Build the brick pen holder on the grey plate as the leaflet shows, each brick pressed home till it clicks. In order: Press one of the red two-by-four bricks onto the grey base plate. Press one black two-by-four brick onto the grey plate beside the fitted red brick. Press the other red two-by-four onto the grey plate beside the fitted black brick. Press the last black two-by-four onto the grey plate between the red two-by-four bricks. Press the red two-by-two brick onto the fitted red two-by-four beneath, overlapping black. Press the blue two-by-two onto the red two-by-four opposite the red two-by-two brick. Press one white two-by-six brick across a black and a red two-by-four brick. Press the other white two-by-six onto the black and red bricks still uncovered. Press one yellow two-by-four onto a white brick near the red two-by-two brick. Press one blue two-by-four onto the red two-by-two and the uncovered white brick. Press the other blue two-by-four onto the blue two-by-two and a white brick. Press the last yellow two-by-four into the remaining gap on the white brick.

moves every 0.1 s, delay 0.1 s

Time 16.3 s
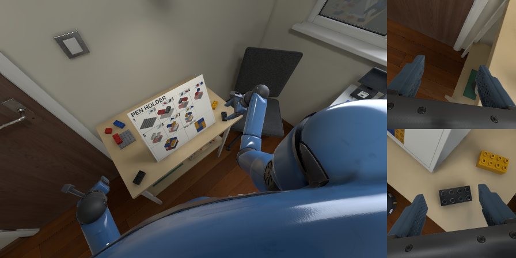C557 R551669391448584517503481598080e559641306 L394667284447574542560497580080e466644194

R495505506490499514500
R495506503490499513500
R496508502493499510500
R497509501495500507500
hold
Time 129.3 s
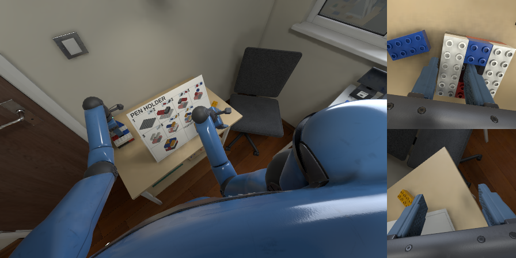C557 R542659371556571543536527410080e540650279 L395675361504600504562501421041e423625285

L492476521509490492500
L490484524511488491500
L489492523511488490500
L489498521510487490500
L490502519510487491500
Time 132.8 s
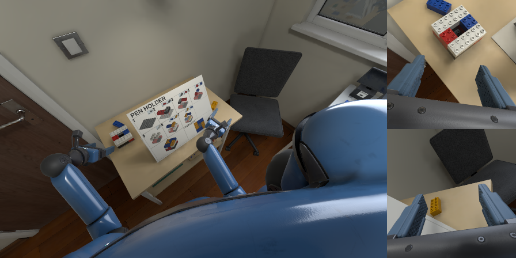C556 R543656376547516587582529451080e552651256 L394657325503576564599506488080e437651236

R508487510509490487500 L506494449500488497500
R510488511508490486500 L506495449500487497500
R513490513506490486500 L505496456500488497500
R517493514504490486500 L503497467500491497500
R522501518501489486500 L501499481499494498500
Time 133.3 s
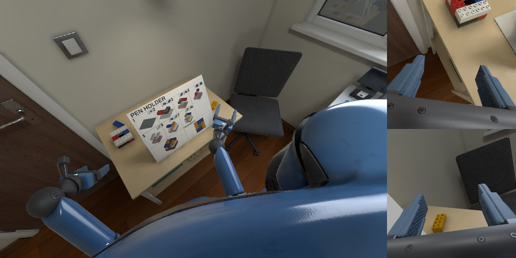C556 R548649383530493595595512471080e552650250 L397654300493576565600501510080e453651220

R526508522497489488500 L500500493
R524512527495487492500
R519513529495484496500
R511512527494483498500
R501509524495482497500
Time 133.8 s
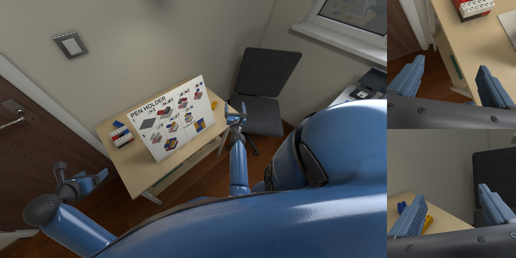C556 R561654396504496600600495496080e546652257 L398654296491577564599500514080e457651217

R494510520494483495500
R491511517493485492500
R489513515491486491500
R488513514491486491500
R487513512491486492500 L500500500
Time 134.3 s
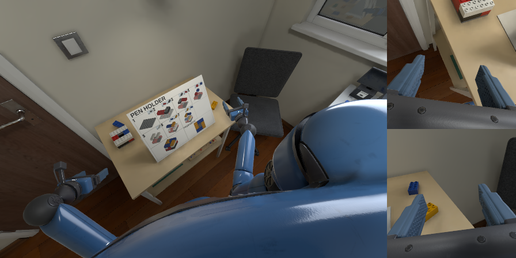C556 R557660407475511596595485527080e549652272 L398654296491577564599500514080e457651217

R485513511490486492500
R484512511490487492500
R483511510490487492500
R482510509490486492500
R481508509489486493500
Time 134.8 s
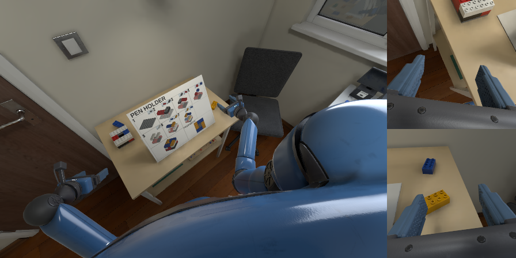C556 R548667413455533583582479553080e553649286 L398654296491577564599500514080e457651217

R481506509489487493500
R481505509489487492500
R482504508488488492500
R485504507488489492500
R488505505487489492500
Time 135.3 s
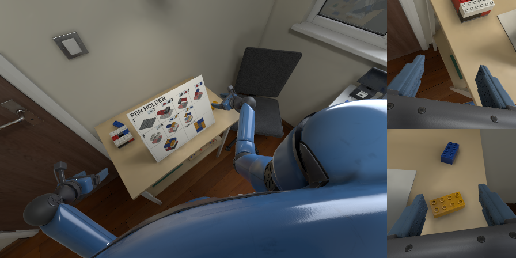C556 R538671417443556561563482576080e555644302 L398654296491577564599500514080e457651217

R491504503486490492500
R494503502486491492500
R497504501486492492500
R498505499488494494500
R499505499491496496500
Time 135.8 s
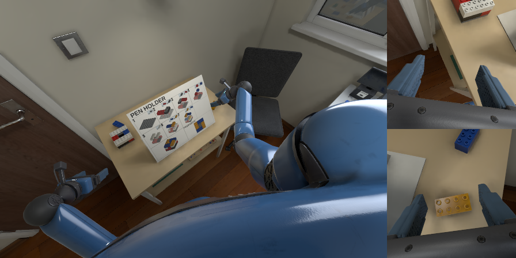C556 R534673419444576533547496588080e555634319 L398654296491577564599500514080e457651217

R500504499495498497500
hold
R500500499
hold
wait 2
R501507500
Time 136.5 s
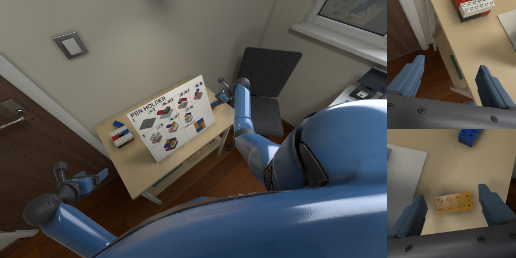C556 R534674418446580527545500590080e555630323 L398654296491577564599500514080e457651217

R501514500499500501500
R501517500
R500515500500500500500
R500509500
hold
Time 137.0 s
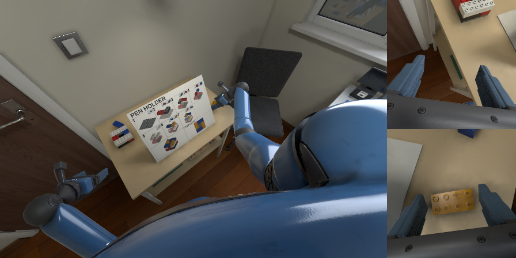C557 R534682418446580526544501590080e555630324 L398654296491577564599500514080e457651217

hold
R500499500500500500460
R500500500500500500460
R500500500500500500460
hold
R500499500500500500460
R500499500500500500490
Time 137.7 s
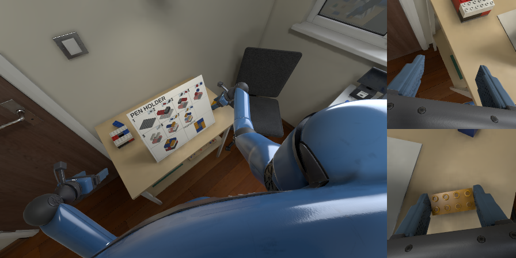C556 R534682418446580526544501590063e555630324 L398654296491577564599500514080e457651217

R500497500500500500490
R501487500501500500490
R502474499502501500500
R509463493505504499500
R516458485508508498500
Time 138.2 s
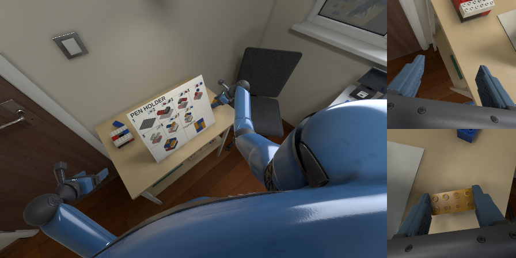C557 R535676418446579528545499589062e555631323 L398654296491577564599500514080e457651217

R521457479510510498500
R523457476511512499500
R525459475510513499500
R525460474509513499500
R526460473509514500500
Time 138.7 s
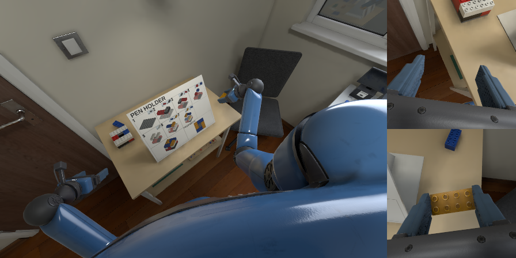C556 R546653408457574552561482577062e556642306 L398654296491577564599500514080e457651218

R527460473508514500500
R527459474508514500500
R528459474508514501500
R528459474509514501500
R528460473509514500500
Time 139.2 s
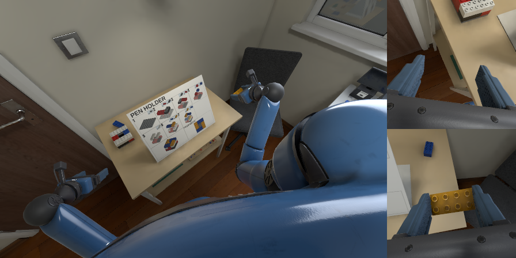C556 R561631393473564572579471554062e557646294 L398654296491577564599500514080e457651217

R528459473510514500500
R527460474510514500500
R523466478509512500500
R518474484507509499500
R511485492504505499500
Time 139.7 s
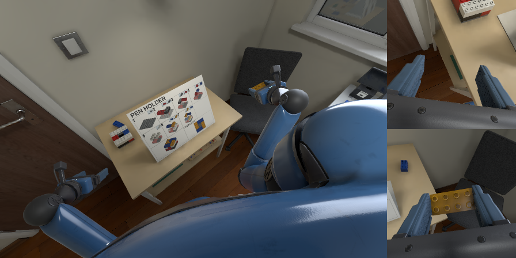C556 R575610379493550587589465527062e559648290 L398654296491577564599500514080e457651218

hold
R500499500
hold
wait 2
B499502501
B498507503
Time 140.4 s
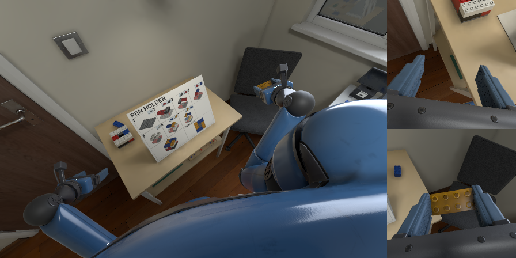C556 R577606377498547588590463522062e560648289 L398654296491577564599500514080e457651217

B495515506
B493524509
B490531512
B488537514
B486543516
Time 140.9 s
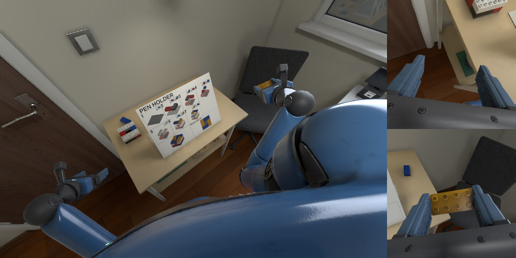C557 R577606377497547588590463522062e559648289 L397654296491577564599500514080e456651217

B485547517
B484549519
B484550520
B484550520
B484549519
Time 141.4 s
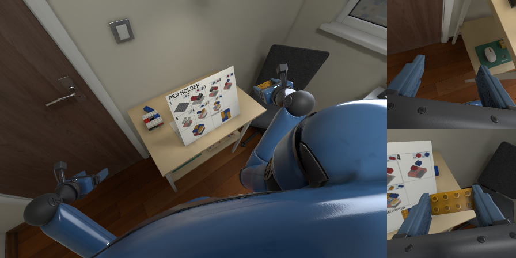C557 R577606377498547588590463522062e560648289 L398654296491577564599500514080e457651217

R501500500 B484546518
B486542516
B488537514
B490531512
B493524510
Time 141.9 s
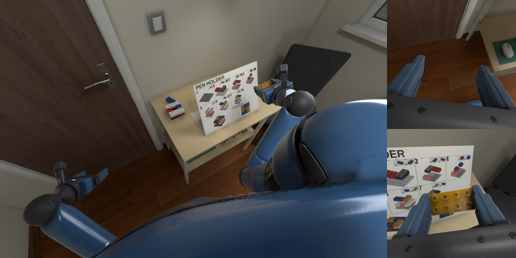C556 R578606377498547588590463522062e560648290 L398654296491577564599500514080e457651218

B495517507
B498508503
B501503501
B506503502
B513508505
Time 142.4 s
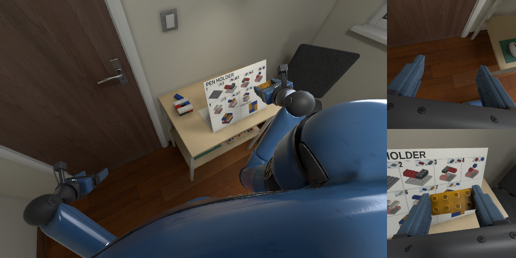C556 R578606377498547588590463522062e560648290 L398654296491576564599500514080e457651218

B519513508
B525517511
B530520513
B534523515
B536525516
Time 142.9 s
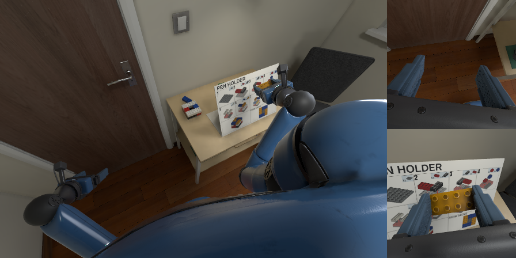C556 R578606377498547588590463522062e560648290 L398654296491577564599500514080e457651218

B538526516
B540526517
B541527518
B541527518
B539526517
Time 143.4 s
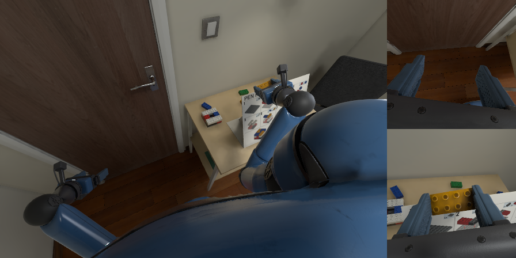C556 R577606377498547588590463522062e560648290 L398654296491577564599500514080e457651218

B537524515
B533522514
B529519513
B524516511
B519512508
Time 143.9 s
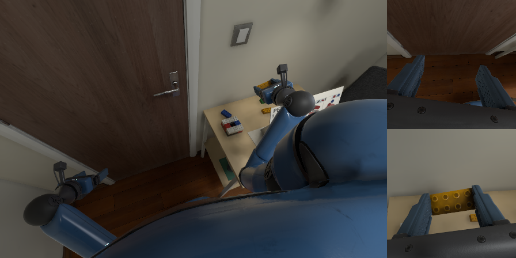C557 R578606377498547588590463522062e560648289 L398654296491577564599500514080e457651217

B513508505
B507504503
hold
hold
hold
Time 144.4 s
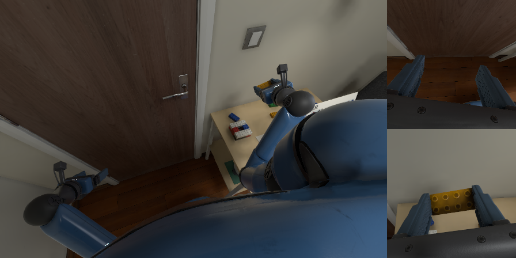C557 R578606377498547588590463522062e560648289 L398654296491577564599500514080e457651217

hold
hold
R498505499496499500500
R496513497493498501500
R493527493490498503500
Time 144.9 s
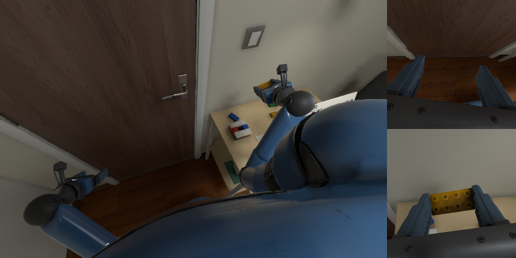C557 R577607376497549587590463523062e560647290 L398654296491577564599500514080e457651217

R489541490488498504500
R486547488488498505500
R485547487488498506500
R486546486489498506500
R488547485489499506500
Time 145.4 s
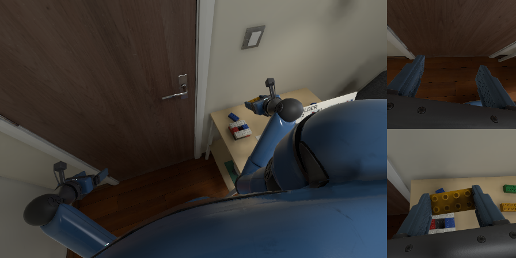C556 R571628371489565575591477533062e555650280 L398654296491577564599500514080e457651217

R489547484489500505500
R491546484489501505500
R495546485490502506500
R500544485492504506500
R503535488495504504500
